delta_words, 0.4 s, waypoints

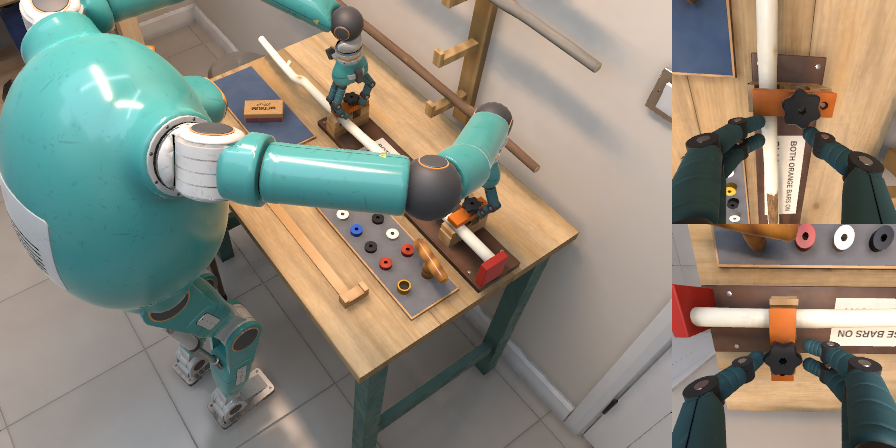R 283 1001 805, 2 100 0, -62 1 79, 41, tips 0 -30 145, 12 28 147, -12 28 146. L 37 1002 1110, 7 100 2, 82 -7 56, 41, tips 0 29 145, 12 -28 146, -12 -29 146. Base. Camera 1849, 0 80 60, 100 0 0

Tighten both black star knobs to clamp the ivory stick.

R right 2 down 2 near 1 close 1t500500500i500499500m500499500 L right 2 near 1 close 1t500499500i500501500m500501500
